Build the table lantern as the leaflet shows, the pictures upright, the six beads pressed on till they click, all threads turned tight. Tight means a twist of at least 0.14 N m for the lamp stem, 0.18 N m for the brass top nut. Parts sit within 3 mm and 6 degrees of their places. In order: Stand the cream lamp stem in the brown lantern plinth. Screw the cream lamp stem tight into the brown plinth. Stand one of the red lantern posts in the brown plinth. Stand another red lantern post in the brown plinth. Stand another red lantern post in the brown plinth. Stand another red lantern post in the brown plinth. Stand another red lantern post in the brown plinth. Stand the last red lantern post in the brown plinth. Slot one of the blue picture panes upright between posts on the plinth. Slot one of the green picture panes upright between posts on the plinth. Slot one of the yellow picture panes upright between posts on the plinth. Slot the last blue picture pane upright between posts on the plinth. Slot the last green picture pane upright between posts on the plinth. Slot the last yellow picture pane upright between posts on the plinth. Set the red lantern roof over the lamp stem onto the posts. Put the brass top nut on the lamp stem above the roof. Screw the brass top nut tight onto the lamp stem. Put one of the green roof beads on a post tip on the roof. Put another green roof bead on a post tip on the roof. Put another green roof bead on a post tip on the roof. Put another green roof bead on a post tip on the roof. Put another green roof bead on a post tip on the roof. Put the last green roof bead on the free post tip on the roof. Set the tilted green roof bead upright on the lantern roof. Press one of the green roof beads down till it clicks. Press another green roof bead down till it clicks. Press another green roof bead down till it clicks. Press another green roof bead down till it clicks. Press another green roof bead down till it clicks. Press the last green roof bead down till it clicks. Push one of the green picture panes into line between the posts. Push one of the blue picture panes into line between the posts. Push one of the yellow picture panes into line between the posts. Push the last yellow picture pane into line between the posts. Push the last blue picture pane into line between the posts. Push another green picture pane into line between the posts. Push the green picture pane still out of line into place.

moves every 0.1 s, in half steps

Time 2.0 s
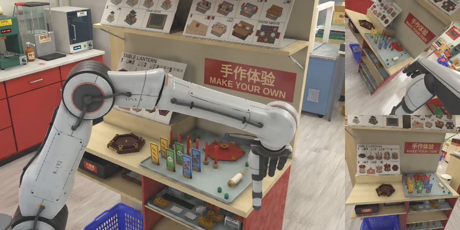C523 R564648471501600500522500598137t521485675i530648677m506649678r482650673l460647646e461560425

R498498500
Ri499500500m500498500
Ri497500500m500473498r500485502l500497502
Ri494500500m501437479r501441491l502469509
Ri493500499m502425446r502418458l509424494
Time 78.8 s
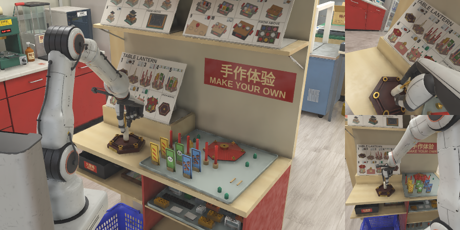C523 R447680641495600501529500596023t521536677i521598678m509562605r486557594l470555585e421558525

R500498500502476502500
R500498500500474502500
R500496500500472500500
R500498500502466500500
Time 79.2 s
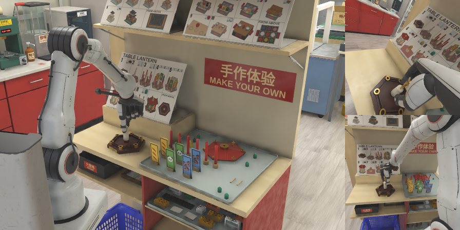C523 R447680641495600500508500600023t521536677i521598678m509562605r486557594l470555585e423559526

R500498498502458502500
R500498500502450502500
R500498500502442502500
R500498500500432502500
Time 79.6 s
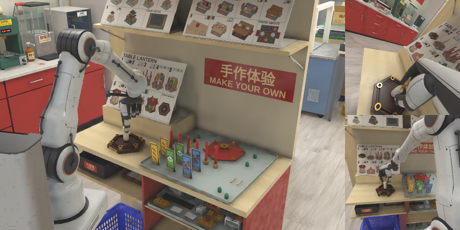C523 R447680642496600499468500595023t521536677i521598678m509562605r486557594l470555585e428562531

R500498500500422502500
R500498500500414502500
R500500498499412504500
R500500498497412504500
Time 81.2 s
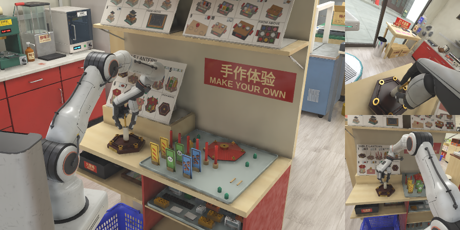C523 R446680642500600494400500504012t522542677i522590678m509562605r486557594l470555585e440586559

Rt500504500i501494500
Rt500499500i501494500
Rt500502499i500496499
Rt501507498i501493497m500500497r500500497l500501498
Rt501512497i502490496m500499495r500500496l501500496
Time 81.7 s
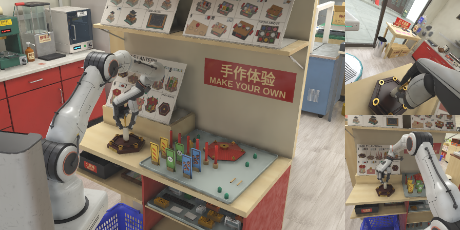C523 R446680642500600494400500504010t522543676i522586678m509562605r486557593l470556584e440586559

Rt501512497i502490497r500500496l501501496
Rm500500495r500500496l501501496
Rm500500495r500500496l501501496
Ri501489497m500500496r500501496l500501497
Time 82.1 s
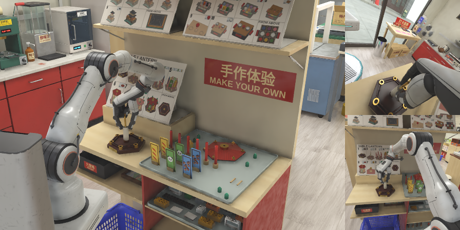C523 R446680642500600494400500504008t522545676i522586678m509562598r486557587l471557578e440586559

Rt501510498m500500496r499501496l500501497
Rm500500496r499501496l500501497
Rm500500496r500501496l500501497
Rt501510497m500501496r500501497l500501497
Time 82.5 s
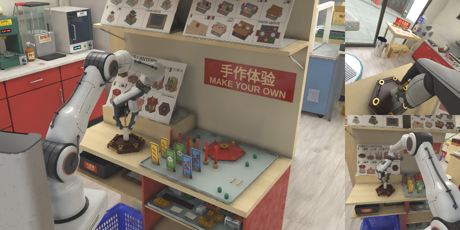C523 R446680642500600494400500504009t522545676i522586678m510562593r486558582l470558574e440586559

R498498498
Rm500502498r499502499l500501499
hold
hold
R500496498500514500500r500502499
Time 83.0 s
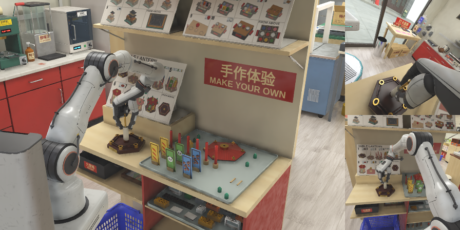C523 R446680642500600494400500504010t522544676i522586678m510564590r486560580l469560572e440586559

R500496498500532500500
R501498496500550500500
R503498496502566500500
R503496496502574500500
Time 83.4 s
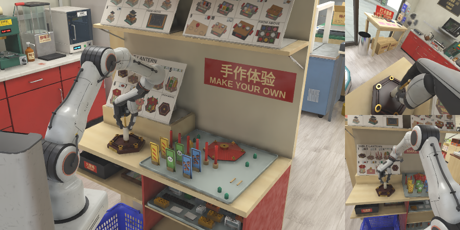C523 R446680642498600494408500539010t521544676i522586678m510564589r486561580l469560572e439578551

R501496496502578498500
R501498494502582498500
R501498494502582498500
R501498494500580498500
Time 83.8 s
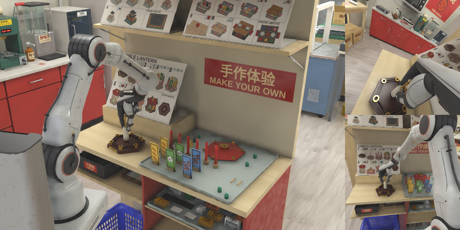C523 R447680642494600496447500585010t520544676i522586678m510564589r486561580l469560572e433566538

R499498494501576496500
R499498494503566496500t504511498
R499498494503552496500
R497498493500542498500
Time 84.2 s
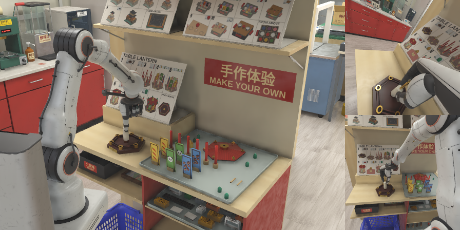C523 R447680641494600500494500600010t521544676i522586678m510564589r486561579l469560572e426560528

R497500495498534498500
R497500495498532498500
R497500495500530498500
R497500495500528498500
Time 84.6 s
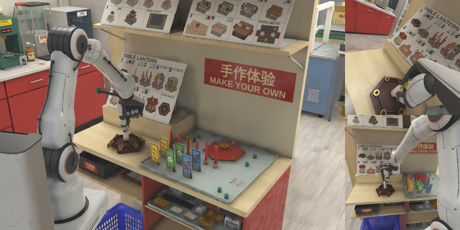C523 R447680641494600501519500598009t521545676i522586678m510564590r486561579l469560572e423559526

R499500496498524498500
R499500496498522498500
R497500495498524498500
R497500495498524498500
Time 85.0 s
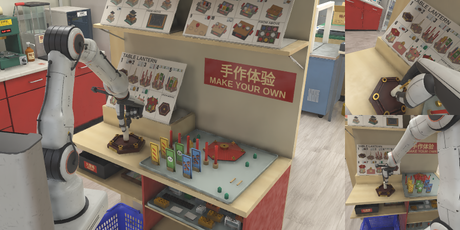C523 R447679641494600502537500593009t521545676i522587678m510564590r486561579l469560572e421558525

R499500496500524500500
R499500496500526500500
R499500496498532498500
R499500496498536498500
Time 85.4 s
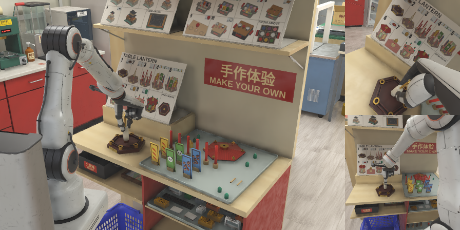C523 R447680641494600504555500583009t521545676i522587678m510564590r486561579l469560572e419558525

R499500496498548498500
R497500495498560498500
R496500497498570498500
R496500497498576498500
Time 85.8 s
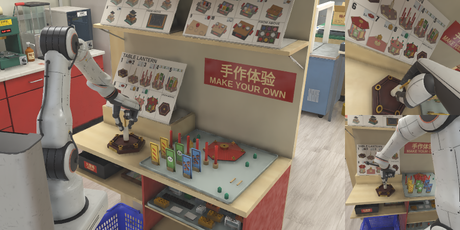C523 R446680641496600506585501552009t522545676i522587678m510564590r486561579l469560572e416560529

R496498497498576498500
R496498497498572498500
R496498499496570497500
R498498500496568499500
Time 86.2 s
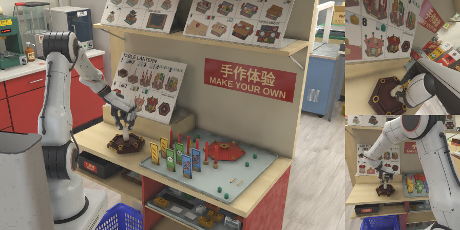C523 R446680641500600507600500499009t522545677i522587678m510564590r486561579l469560572e413566542

R498498500498568500500
R498498500498568500500
R498498500498570500500
R498498500498572500500t502509498i502490497
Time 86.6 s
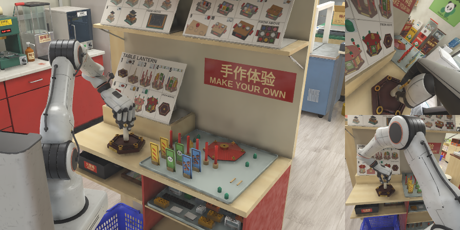C523 R446680641503600505586500449009t522545677i522587678m510564590r486561579l469560572e412576555

R498498502498562500500t501504499i501495499
R498498500500550502500t500499500i499500500
R500500500500532502500i500501500
Rt500498500i500501500
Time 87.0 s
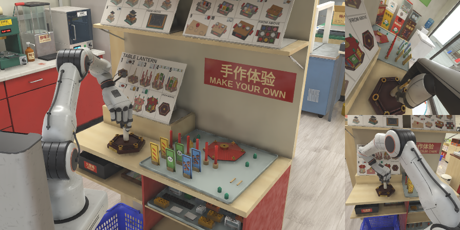C523 R446680641505600503561500421012t522544677i522589679m510564590r486561579l469560572e415585563

Rt500498500i500502500
R501498496500500500500t500496500i499503499
Rt500492500i499509499m500497505r500497504l501497504
R500498498t500494500i500507500m500499505r500498505l500498504
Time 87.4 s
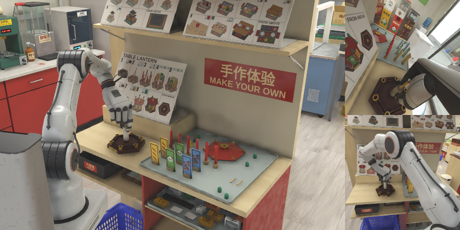C523 R445680641505600503560500420018t522539677i521594678m510563591r486560581l469559573e415585564

Ri500504500m499499510r500497509l501498507
R500498498500496500500m499500507r500500506
R500498498500482500500m500500503r500500505
R503498496500466500500i500499500m500500503r500500503l500500502
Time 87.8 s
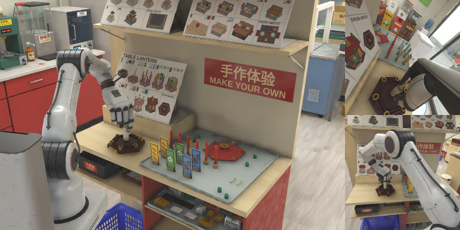C523 R445680641504600503565499424023t522536677i521598678m509562600r486558589l470557580e414584563

R503498494502448500500m500500503r500500503l500500502
R503496494502432500500m500500503r500500503l500500502
R503496496502422500500m500500503r500499502l500500502
R503496496500414500500m500500503
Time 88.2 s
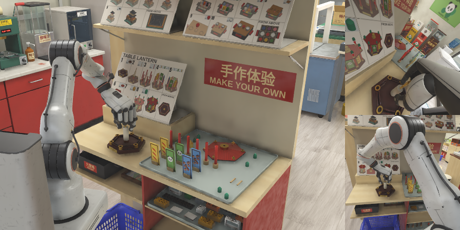C523 R446680641502600505593500463023t522535677i522598678m509561603r486558593l469557583e412573551

R505498497500412500500l501499501
R505498497502412500500l501499501
R503498496502412500500
R502496498502414500500
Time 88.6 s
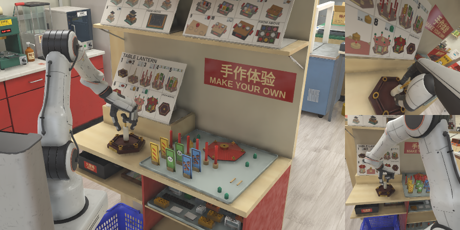C523 R446680641499600504596500529023t522535677i522598678m509561605r486557594l470556584e414562536

R502496498504418503500
R502496498504426503500
R504496499502440502500
R504496499502454502500
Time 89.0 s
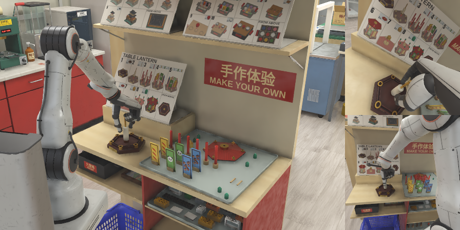C523 R446680641496600502565501576023t522535677i522598678m509561605r486557594l470556584e417558526

R502496498504462503500
R502496498504468501500
R504496499502474500500
R502498498500478502500
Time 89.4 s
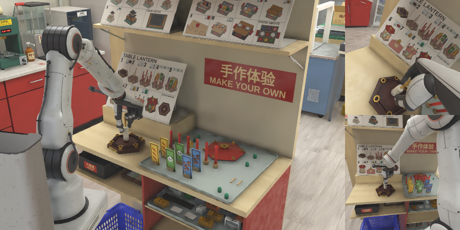C523 R446680641496600502544500590023t522535677i522598678m509561605r486557594l470556584e420558525

R500498500502478502500
R500498500502478502500
R500498498500478502500
R502498498500476500500
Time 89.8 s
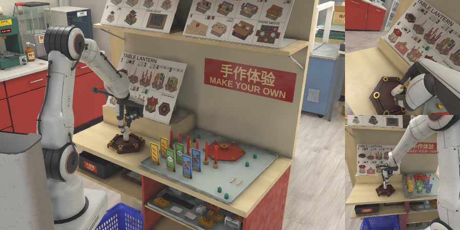C523 R447680641495600501529501596023t522535677i522598678m509561605r486557594l470556584e421558525

R500498500502474500500
R500498500502472502500
R500498500502468502500
R500498500502462502500
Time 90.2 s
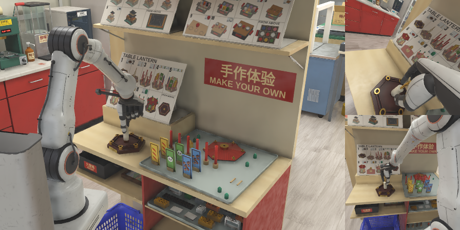C523 R447680641495600500507500600023t522535677i522598678m509561605r486557594l470556584e424559527

R498498500500454502500
R500496500500444502500
R500498500502436502500
R500498500502428502500
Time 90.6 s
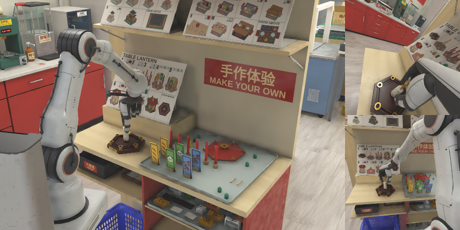C523 R447680642496600498467500594023t522535677i522597678m509561605r486557594l470556584e429563533

R498500500500426502500
R500500498500438502500
R501500496497456504500
R501498496497478504500
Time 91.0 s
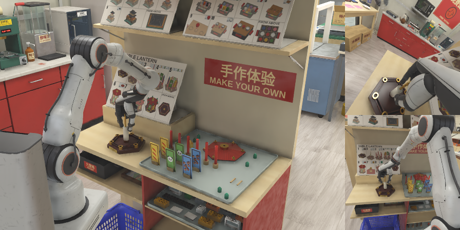C523 R446680642497600497428500570023t522535677i522597678m509561605r486557594l470556584e436570542

hold
hold
hold
hold
Rt500503500i500497500
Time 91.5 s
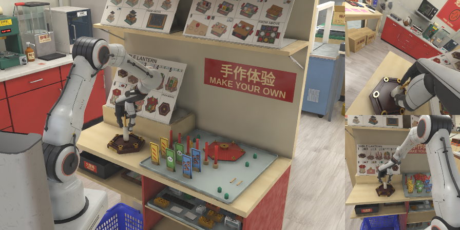C523 R446680642496600496426500568023t522536677i522597678m509561605r486557594l470556584e436571543

Rt500505500i500495500
Rt500505500i500495500
Rt500504500i500495500
Rt500504500i500495500
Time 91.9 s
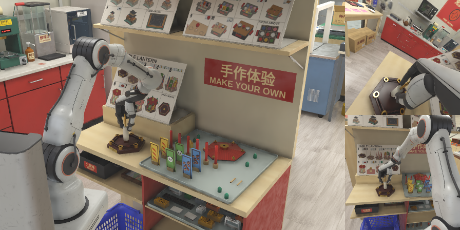C523 R446680642496600496426500568014t522542677i522591678m509561605r486557594l470556584e436571543

Rt499504500i500494500
R500498498t499500500i500494500
Ri501494500
Rt500507498i501494498
Rt502519495i503484494m500500496r500501497l500501497
